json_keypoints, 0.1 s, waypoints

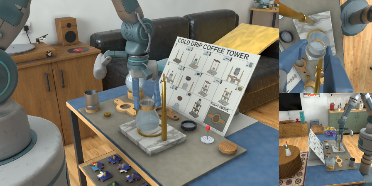R 465 112 132, -2 1 -100, -91 42 2, 50. Base. Camera 44 -644 542, 45 80 -39, 86 -50 -4
{"arm": {"points": [467.3, 110.3, 252.5, 497.2, 97.0, 131.8, 433.5, 126.5, 133.2]}, "base": [0.0, 0.0, 0.000]}

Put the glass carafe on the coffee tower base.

{"arm": {"points": [475.4, 107.7, 245.8, 502.0, 95.7, 125.2, 444.9, 122.2, 126.4]}, "base": [0.4, 0.9, 0.000]}
